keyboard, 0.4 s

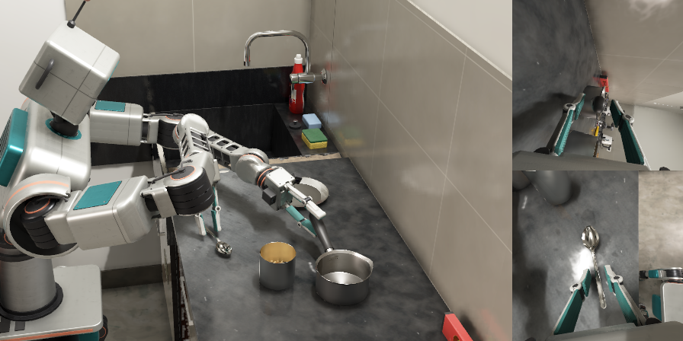R -111 1132 1679, 19 91 -38, -88 0 -47, 32. L 173 1077 1625, 65 23 -73, 7 -97 -24, 57. Camera 2001, 1 49 87, 100 -1 0

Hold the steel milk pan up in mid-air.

R> f4 L> d4 f2 s5
